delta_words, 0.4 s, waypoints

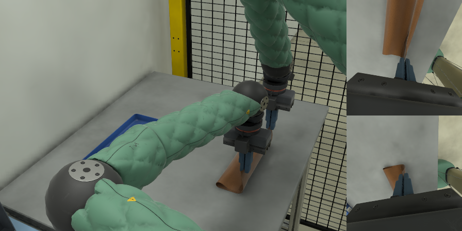R 269 681 1021, 0 100 0, 88 0 -48, 2. L 162 682 824, 1 100 0, 87 -1 -49, 2. Base. Camera 766, -2 53 85, 100 4 0

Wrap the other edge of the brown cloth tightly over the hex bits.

R left 67 down 3 away 36 tipaway 0 close 1 L left 67 down 2 away 37 tipaway 0 B500500500
